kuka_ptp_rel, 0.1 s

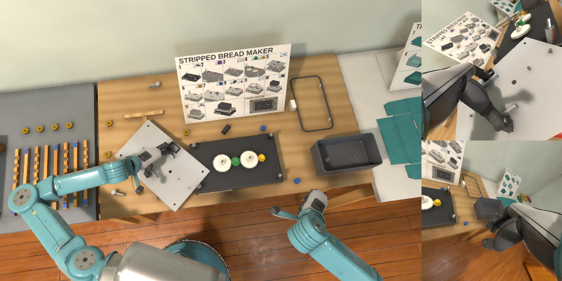R joints 139 71 -88 133 86 -108 85, 418 -320 263, 0 0 -100, 87 -49 0, 26, tips 15 26 125, 24 67 126, 7 67 126. L joints 73 67 -68 132 54 -56 44, 481 193 56, 6 -13 -99, -89 44 -11, 96, tips 15 20 119, 21 -108 123, 4 -111 122. Torso joints 208. Base. Camera 247 -74 1195, 31 8 -95, 25 -97 0

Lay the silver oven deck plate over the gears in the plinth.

R: GRIP(26.2)
L: PTP_REL {A1 0.03, A2 -0.08, A3 -0.07, A4 0.02, A5 0.12, A6 -0.31, A7 0.01}
